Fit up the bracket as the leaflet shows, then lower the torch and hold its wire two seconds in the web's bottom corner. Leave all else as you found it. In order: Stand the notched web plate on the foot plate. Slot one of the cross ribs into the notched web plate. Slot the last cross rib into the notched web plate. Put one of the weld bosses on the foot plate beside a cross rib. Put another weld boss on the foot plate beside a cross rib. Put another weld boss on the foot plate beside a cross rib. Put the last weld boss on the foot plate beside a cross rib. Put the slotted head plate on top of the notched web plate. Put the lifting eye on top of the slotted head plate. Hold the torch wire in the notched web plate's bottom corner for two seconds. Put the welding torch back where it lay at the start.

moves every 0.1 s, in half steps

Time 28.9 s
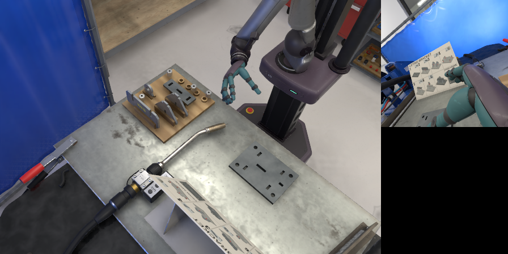C556 R554715432540527413415477454096t515488623i521606624m504606625r487607622l472604602e592631493

hold
R500496502
R500488502e500490500
R502476502e500478500
R502464502e496462499
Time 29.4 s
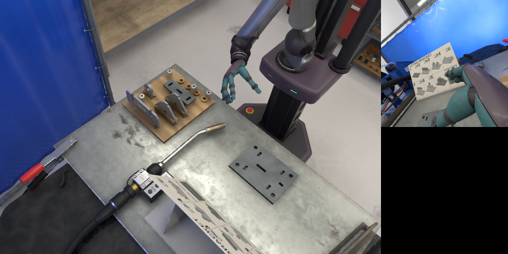C556 R554714432540527413415477454096t515488623i521606624m504606625r487607622l472604602e592630493

R502452500e500452500
R500440500e510444502
R500434502e516442504
R500436502e512442504
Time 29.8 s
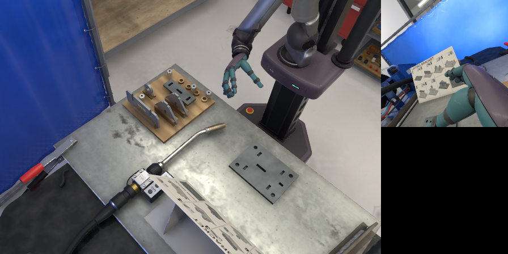C556 R554705432540527413415477454096t515488623i521606624m504606625r487607622l472604602e593622493

R502440502e506444501
R500442502e502444500
R500442502e502444500
R500444502e498444500
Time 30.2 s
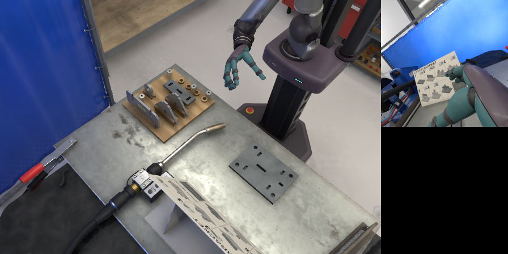C556 R554696432540527413415477454096t515488623i521606624m504606625r487607622l472604602e594613494

R502444500e498444500
R502446500e496444499
R502444500e498444500
R500442502e500444500
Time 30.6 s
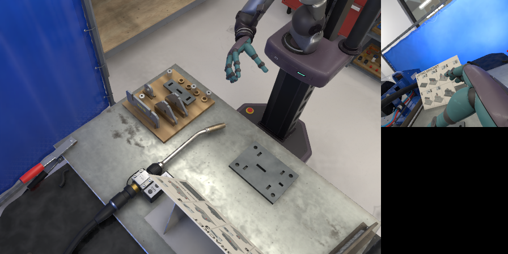C556 R554687432540527413415477454096t515488623i521606624m504606625r487607622l472604602e594604494

R500440502e502444500
R500442502e502444500
R502446502e496446499
R502446502e496446499
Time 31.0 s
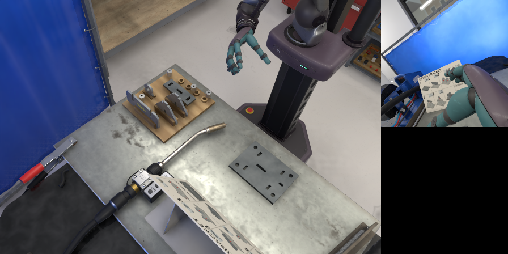C556 R554679432540527413415477454096t515488623i521606624m504606625r487607622l472604602e594595494

R502446502e496444499
R500444502e498444500
R500442502e500444500
R500444502e498444500
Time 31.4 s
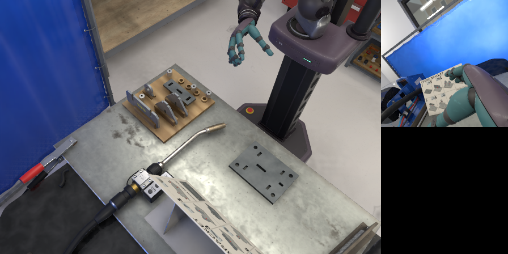C556 R554669432540527413415477454096t515488623i521606624m504606625r487607622l472604602e594586494

R502450502e490446497
R502462500e483454495
R502476500e484470496
hold
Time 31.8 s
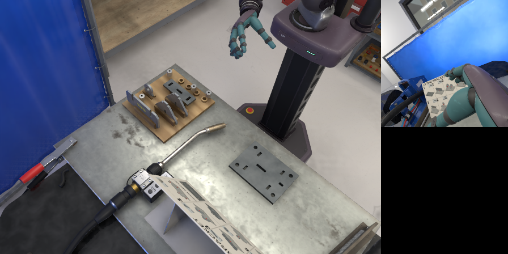C556 R554662432540528413415476454096t515488623i521606624m504606625r487607622l472604602e592578493

hold
hold
hold
hold
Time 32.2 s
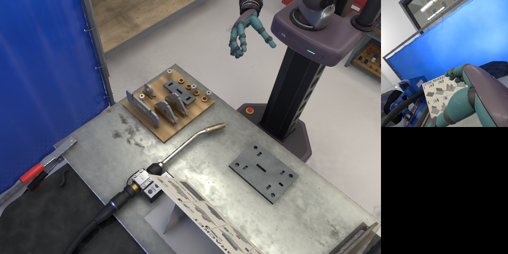C556 R554662432540527413415477454096t515488623i521606624m504606625r487607622l472604602e591577493

R500498502i501500500r500492501l500499501
Ri502500500m501500500r500462496l502480507
Rm502500500r502438471l505448498
Rm502500500r502448450l507438471
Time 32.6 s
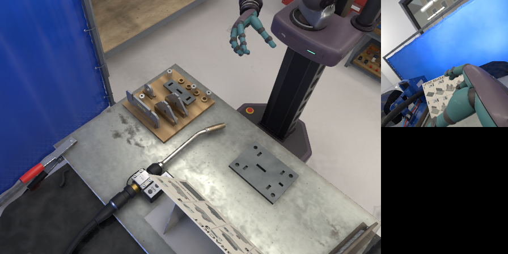C556 R554662432540527413415477454096t515488623i523605624m505606625r488551604l475563606e591577493

Ri501500500r503476452l505461452
Rl502488465
Rl500501484
hold
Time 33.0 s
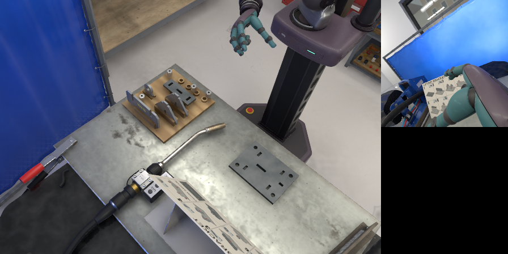C556 R554662432540527413415477454096t515488623i524605624m506606625r490540567l479539562e591577493

R498500502r500500499l500501497
R484510500505502505500
R458528498514506512500
R424552494527510520500
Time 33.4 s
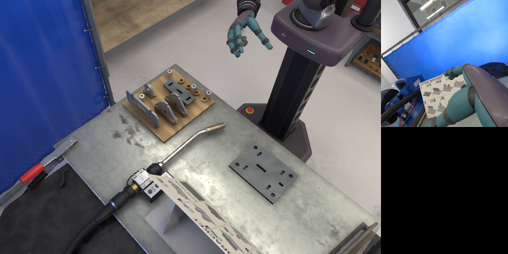C556 R550664432538532413415475454096t515488623i524605624m506606625r490540566l478539560e590578493

R388580493540514530500
R353606496553518538500
R326626500566518544500e421542445
R306642509579518551500e418552431
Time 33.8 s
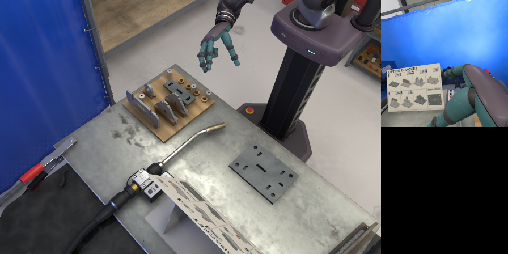C556 R526682431521562424416471453096t515488623i524605624m506606625r490540566l478539560e580582488

R295650517589516554500
R294652527597512555500
R301646534599508552500
R316632537600502548500e435586407
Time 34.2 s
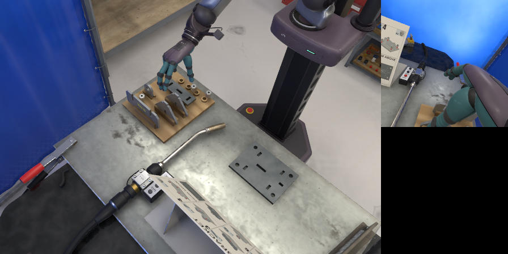C556 R493708436495594465422474443096t515488623i524605624m506606625r490540566l478539560e566593474

R337614534597500543500e445590409
R360592529591496538500e459588413
R386572521582496531500e472582417
R411554515571496525500e481574426
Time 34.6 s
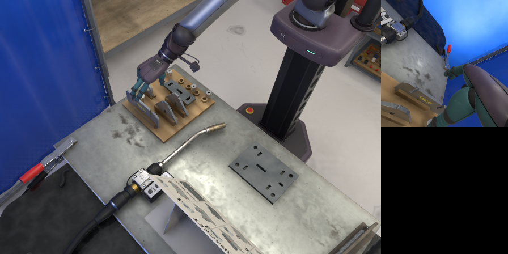C556 R469724442476596512427490433096t515488623i524605624m506606625r490540566l478539560e558607461

R436538508556496519500e489562438
R459524506538496514500e495546453
R477512503523498508500
hold
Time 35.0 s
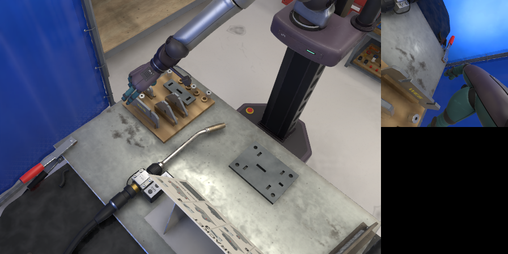C556 R462728444469590531428500430096t515488623i524605624m506606625r490540566l478539560e556615454

hold
hold
hold
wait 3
R504498503
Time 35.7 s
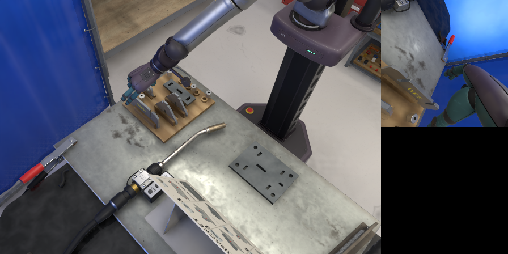C556 R462728444469589533428500430096t515488623i524605624m506606625r490540566l478539560e556615453

hold
hold
R502498502
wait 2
R503522496t500511501i500485501m500488500
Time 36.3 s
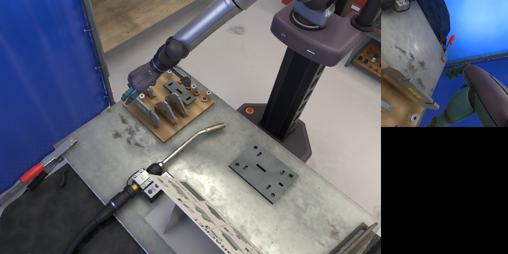C556 R462728444469589533428500431096t515488623i524605625m506606625r490540566l478539560e556615453

R505544493
R508562489t500513501i500488500m500488500
R508564489t500512500i500489500m500488500
R505562493t500512500i500488500m500488500
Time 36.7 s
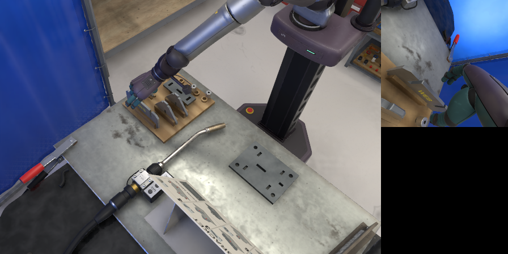C556 R463737442469589533428500431066t515506625i524585626m506588625r490540566l478539560e556623447

R505560497t500511500i500488500m500488500
R502550500t500511500i500488500m500488500
R502540500t500503500i500495500m500495500
R500524502t500503500i500494500m500495500
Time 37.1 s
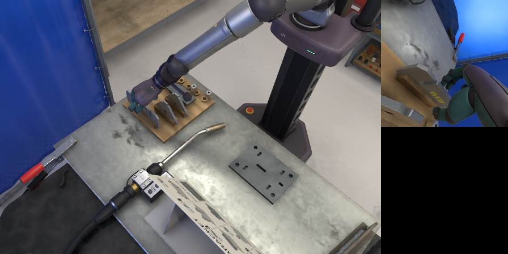C556 R463745442469589533428500431044t515515625i524573626m506576625r490540566l478539560e556631442

R502514500t500503500i500494500m500495500
Rt500504500m500495500
Rt500505500i500494500m500495500
R502500502t500505500i500494500m500495500
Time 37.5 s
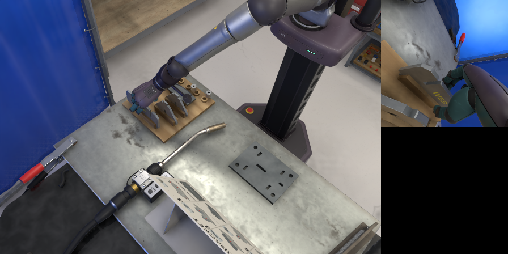C556 R463746442469589533428500431032t515520625i524565626m506570625r490540566l478539560e556633441

Rt500505500i500494500m500495500
Rt500505500i500494500m500495500
Rt500505500i500494500m500495500
Rt500506500i500494500m500495500
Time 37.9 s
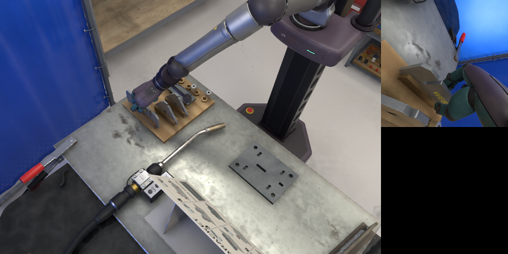C556 R463746442469589533428500431019t515526625i524557626m506563626r490540566l478539560e556633441

Rt500506500i500493500m500495500
Rt500506500i500494500m500494500
Rt500506500i500499499m500494500
Rt500506500i499500499m500494500
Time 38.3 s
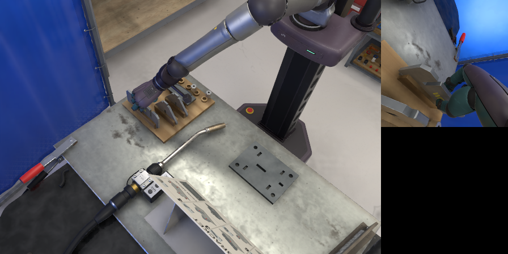C556 R463746442469589533428500430007t515533625i524554627m506556626r490540566l478539560e556633441

Rt500506500i499500499m500494500
Rt500505499i499493498m500498499
Rt501512496i498489497m500496497r500500498l501500498
Rt502520492i497486495m499493495r500500497l501500497
Rt502522491i496485494m499492495r500500497
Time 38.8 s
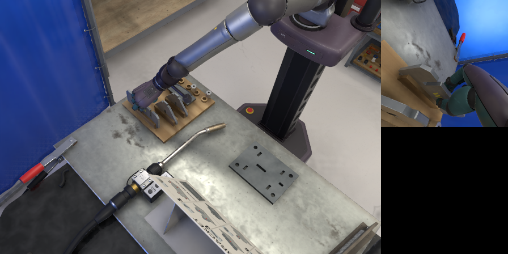C556 R463746442469589533428500431003t515535625i525553627m506553625r490540564l479539558e556633441

Rr500500497l501500497
Rr500500497
Rr500500497l500500498
Rr500500497l500500498
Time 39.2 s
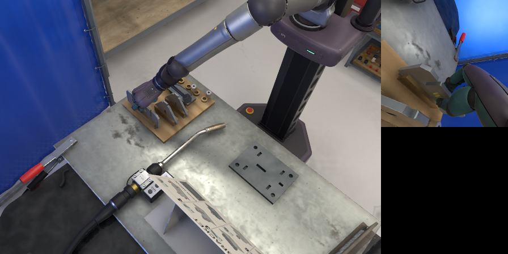C556 R463746442469589533428500431002t515535624i525552626m505553624r491540560l479539555e556633441

hold
Ri495485494r500501498l500501498
R502492502
R502478502
R502460502m500493497r499501499l500501498
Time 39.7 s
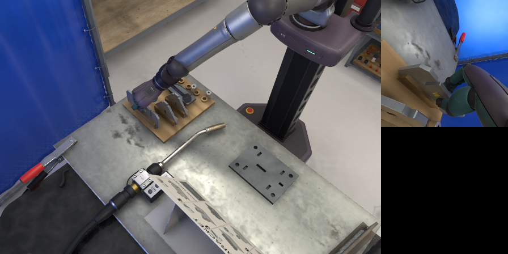C556 R463746442469589533428500431003t517535624i526553626m505553624r491541558l479540553e556633441

R502440502
R502436500
R504450499i494484494m500494497r500501499
hold
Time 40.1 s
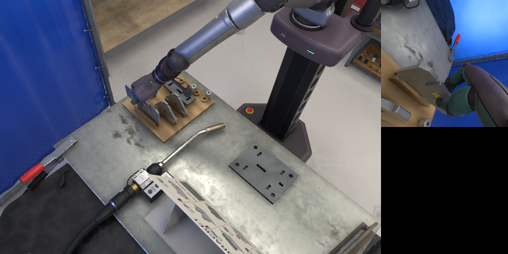C556 R463738442469589533428500431002t516535625i526552626m506553625r490542557l478541551e557625444

hold
R502492500i494488495m499493496r500501499l500501500
hold
R504488501
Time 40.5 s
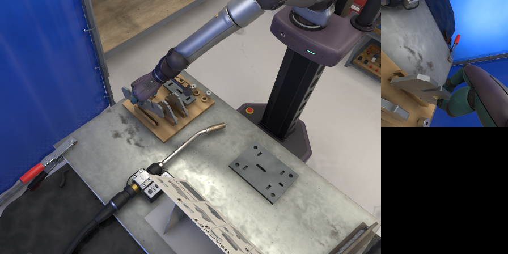C556 R463737442469589533428500431003t514534625i525549625m506554625r490543556l478542551e557624445

R513466494
R528440486
R557426470500502502500t505523492m500492496
R586430456500504502500
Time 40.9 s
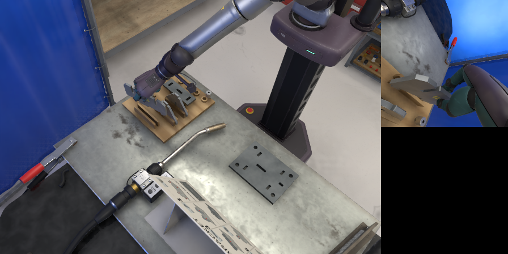C556 R468729439468589533428500431003t514534625i524549625m507554625r490543556l478542551e561618446

R608446444499506504500
R619458437499508504500
R623470436499508504500
R625476436499508504500
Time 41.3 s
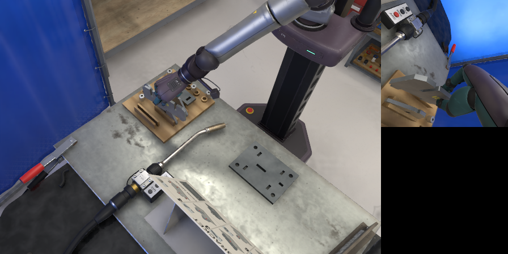C556 R486723429468589533425497434003t515534625i524549625m507554625r490543556l478542551e581614434

R625484438500508502500
R625488438500508502500
R625494436500508502500t505524491i496490496
R625498436499506504500
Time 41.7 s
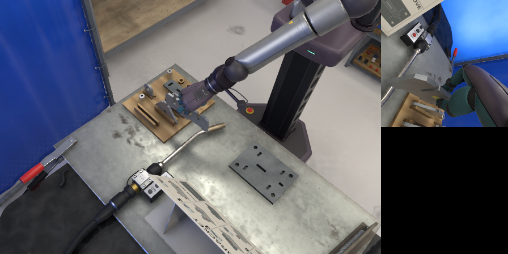C556 R504722420468588534423496436003t515534625i524549625m507554625r490543556l478542551e603615426

R625500436501506504500
R623502436501506504500
R623506438499508504500
R623510438500508502500
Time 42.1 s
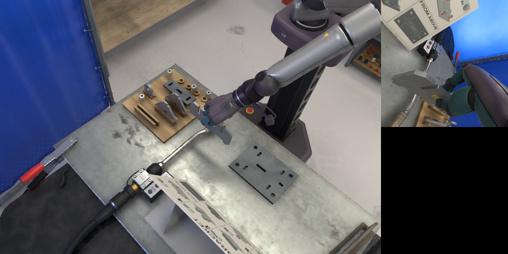C556 R526723408467588535420494440003t516533625i523550625m507553625r490543556l478542551e626620423

R623514438500508502500e610532511
R623516438500506502500e601532515
R621520438499506504500e594534518
R621524438499506504500e586536519
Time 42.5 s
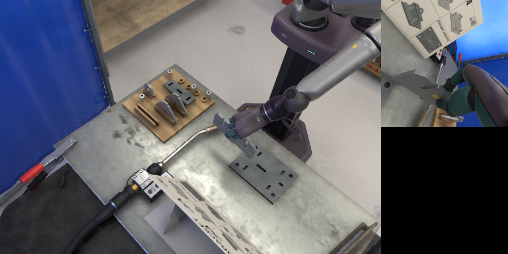C556 R546727398467587536418492443003t516533625i523550625m507553625r490543556l478542551e644625425

R619528437499506504500e578542518
R619536439499508504500e570546517
R614546443
R607558448500506502500
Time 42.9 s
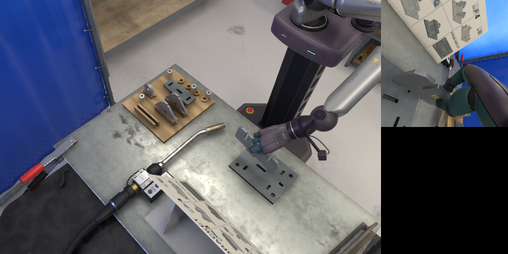C556 R564734388466586537417490446003t516533625i523550625m507553625r490543556l478542551e656632428

R583566460t503524490i498490496m499494497
R557568472500504500500
R530550486
hold
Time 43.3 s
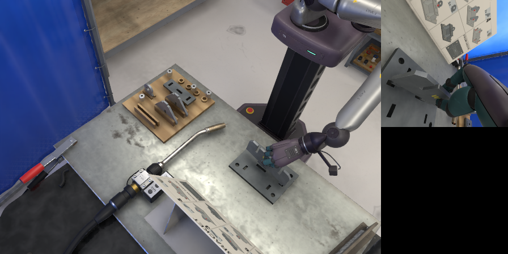C556 R574744383466586538416490447003t516534625i525550625m507553625r490543556l478542551e661642428

R504506501498500500500
hold
hold
hold
hold
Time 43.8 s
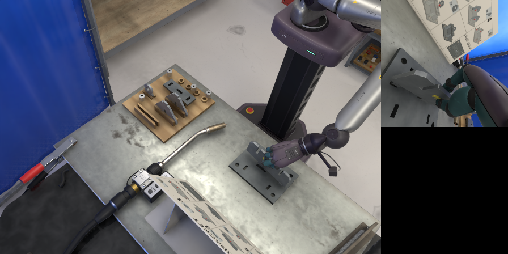C556 R574745383466586537416490447003t516534625i525550625m507553625r490543556l478542551e661644428

hold
R499494504
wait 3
R500494502
hold
hold
